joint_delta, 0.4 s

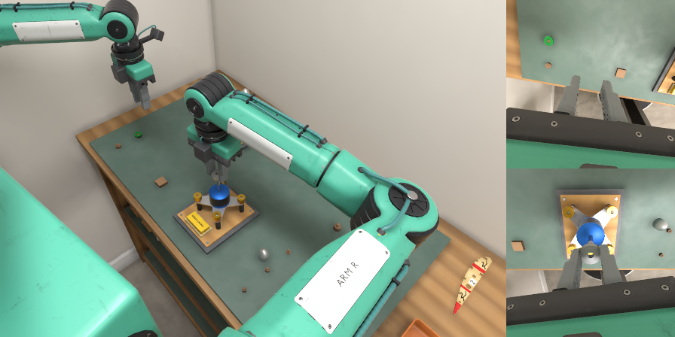R joints 84 10 -83 102 85 -97 92, 480 71 174, 0 0 -100, 0 -100 0, 25. L joints 106 66 -102 113 97 -90 -143, 520 358 216, 0 0 -100, -15 -99 0, 29. Torso joints 679. Base. Camera 109 -305 769, 54 40 -74, 61 -79 1

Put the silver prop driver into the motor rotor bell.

R485502488501483512498476 B500500500
